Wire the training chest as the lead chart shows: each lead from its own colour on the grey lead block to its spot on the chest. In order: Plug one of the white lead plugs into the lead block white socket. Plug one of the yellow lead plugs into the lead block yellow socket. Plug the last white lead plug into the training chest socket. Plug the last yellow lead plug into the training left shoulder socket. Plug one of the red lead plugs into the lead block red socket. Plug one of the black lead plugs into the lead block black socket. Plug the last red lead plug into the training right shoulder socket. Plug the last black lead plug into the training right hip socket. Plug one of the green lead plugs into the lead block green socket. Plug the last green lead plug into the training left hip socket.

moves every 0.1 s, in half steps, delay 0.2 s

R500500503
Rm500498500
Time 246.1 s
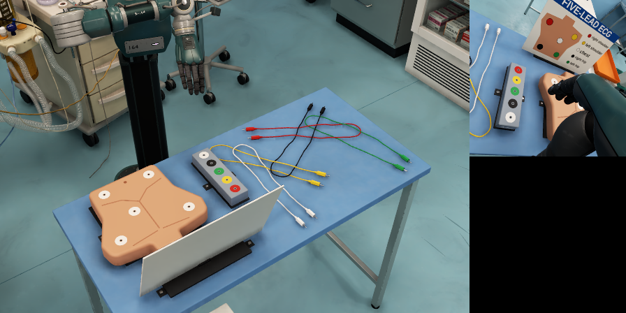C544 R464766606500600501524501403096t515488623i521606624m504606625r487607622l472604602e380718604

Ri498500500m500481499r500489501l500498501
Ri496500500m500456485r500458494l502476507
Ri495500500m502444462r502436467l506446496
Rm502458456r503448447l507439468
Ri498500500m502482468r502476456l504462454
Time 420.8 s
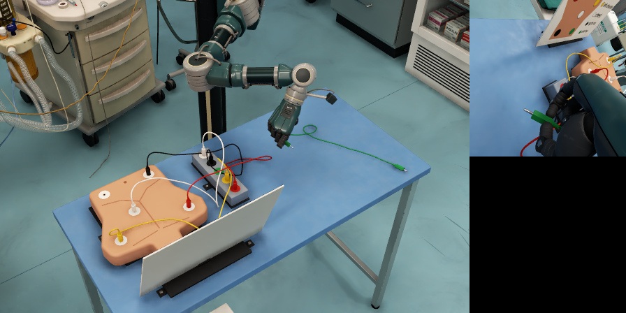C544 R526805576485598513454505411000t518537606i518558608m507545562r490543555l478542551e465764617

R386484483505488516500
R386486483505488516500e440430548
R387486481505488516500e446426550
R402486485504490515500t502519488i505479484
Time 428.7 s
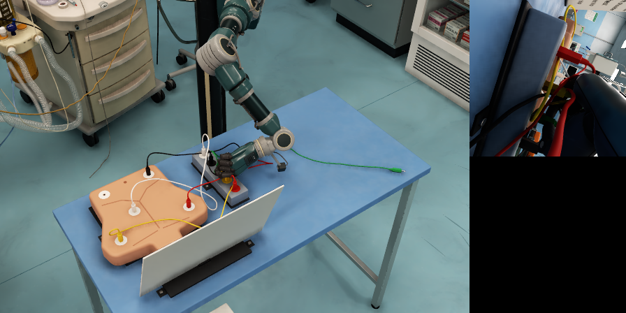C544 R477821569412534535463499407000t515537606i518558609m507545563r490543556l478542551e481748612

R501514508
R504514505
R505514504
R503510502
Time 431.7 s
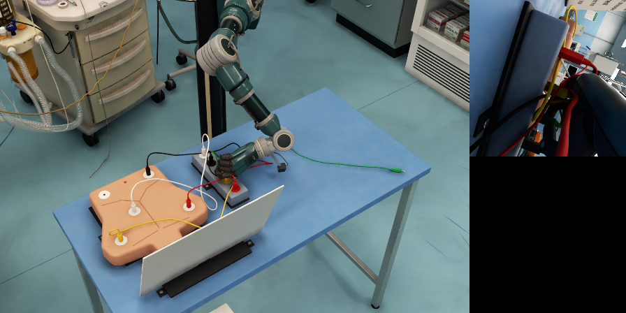C544 R477822569413534535463499407000t514538605i518559609m507545563r490543556l478542551e481747611

hold
hold
R499500502500500500500
hold
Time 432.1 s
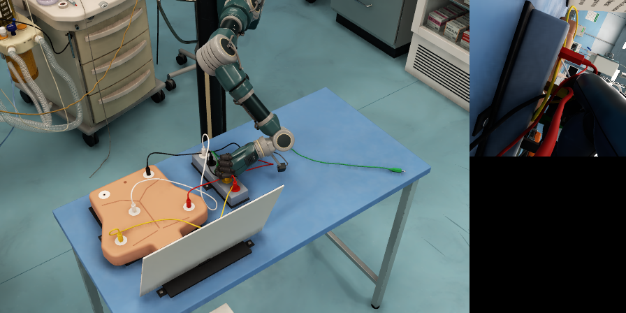C544 R477822569413534535463500407000t515538606i518559609m507545563r490543556l478542551e481747612

hold
hold
R500498503500500500500
hold
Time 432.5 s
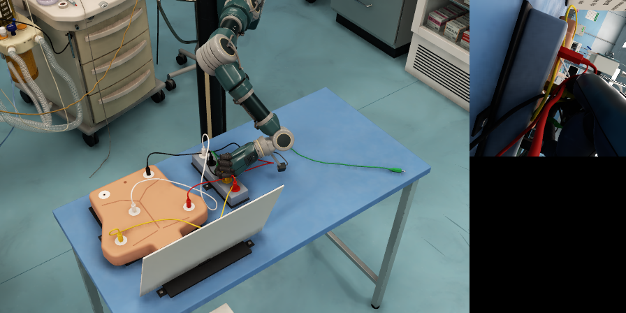C544 R477822569413534535463500407000t516538606i519558609m507545563r490543556l478542551e481747612

hold
R499500502
Ri505476482
R499504502502498501500t504519487i504480485m500500502r500500501l500500501
R502508501504498501500t503508496i502490493m499499506r500499504l501499503
R502508501506498502500t502496502i500502498m499498508r500498509l501498507
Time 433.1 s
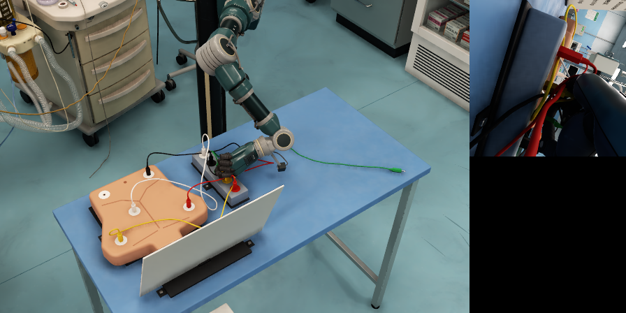C544 R477822570413534535462499407000t516538606i519558609m507545563r490543556l478542551e480747612

Rt502493501i499505499m499500506r500498505l500498505
Rt502493501i499505499m500500508
Rt501494500i499505500m500501507r500500502l500500502
Rt500498500r500499503
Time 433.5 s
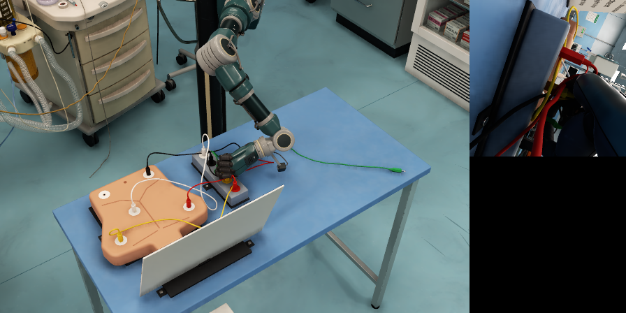C544 R477822569412533535463501407002t517535607i518560607m506543570r490541563l479540557e481747611

Rt500501500m500501504r500500502
Rm500501502r500500502l501500501
Ri500499500
R500494500
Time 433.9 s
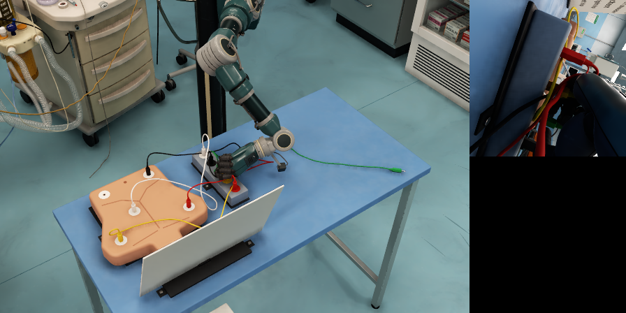C544 R477822570412533534464501407009t518530607i517565608m506543577r490540565l478540558e481747612

R500484500i500498500m499500500
R500480500
R499484502m499500499
R500488503i500499500m500500498
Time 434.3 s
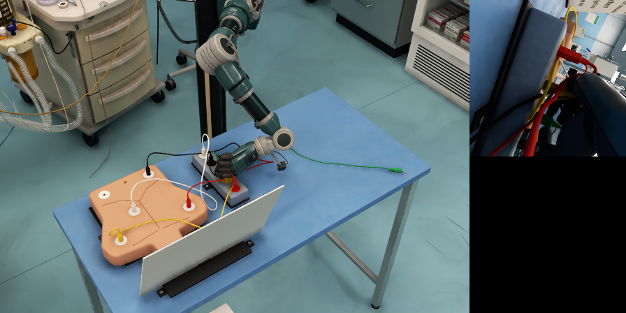C544 R477821569412533535464501407007t518531607i518564608m506544577r490540566l479539559e480746612

hold
hold
Rm500500499
hold
